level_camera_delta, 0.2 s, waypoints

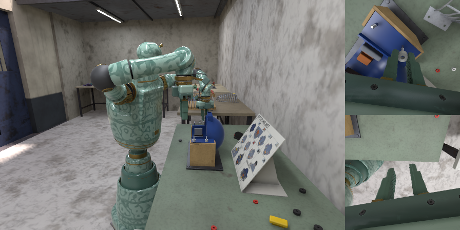R 41 197 737, 0 100 0, 15 0 -99, 27. L 212 366 1275, 0 100 0, 92 0 39, 16. Base. Camera 1327, 0 26 97, 100 2 0

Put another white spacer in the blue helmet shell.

R500500500500501499500 L499521501499500500484 B500500500
